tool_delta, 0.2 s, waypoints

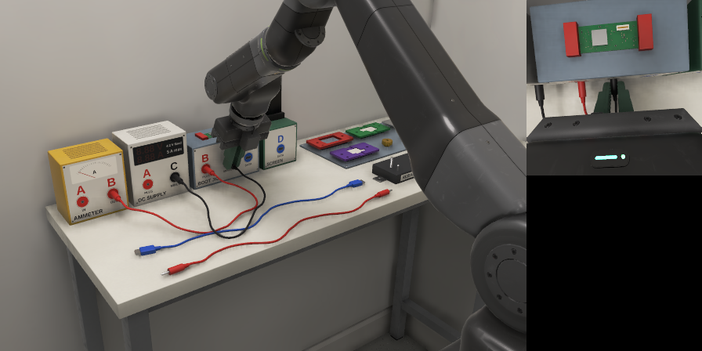R -69 483 1127, -25 90 36, 82 0 57, 11. Camera 535, 0 42 91, 100 0 0

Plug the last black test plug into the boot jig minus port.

R498500499500499501511
